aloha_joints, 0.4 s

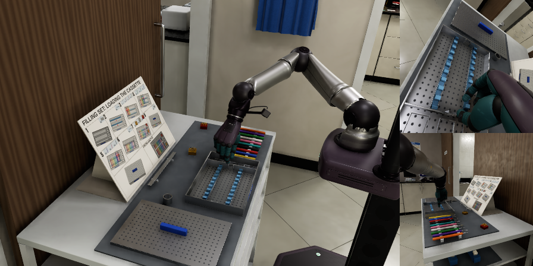R joints 35 73 86 108 -66 51 -18, 441 227 928, -2 -10 -99, 9 99 -10, 7, tips 15 31 124, 16 63 125, 7 43 74, -10 40 66, -21 39 60. Torso joints 687. Base. Camera 58 1297 1646, 38 -79 -48, -89 -45 5
[0.612, 1.282, 1.494, 1.880, -1.148, 0.892, -0.315, 0.07, 0.015, 0.031, 0.124, 0.016, 0.063, 0.125, 0.007, 0.043, 0.074, -0.010, 0.040, 0.066, -0.021, 0.039, 0.060, 0.687, 0.000, 0.000, 0.000]

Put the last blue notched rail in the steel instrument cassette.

[0.691, 1.461, 1.553, 1.847, -1.069, 0.996, -0.699, 0.08, 0.015, 0.031, 0.124, 0.015, 0.063, 0.125, 0.007, 0.044, 0.074, -0.010, 0.041, 0.066, -0.021, 0.039, 0.060, 0.688, 0.000, 0.000, 0.000]
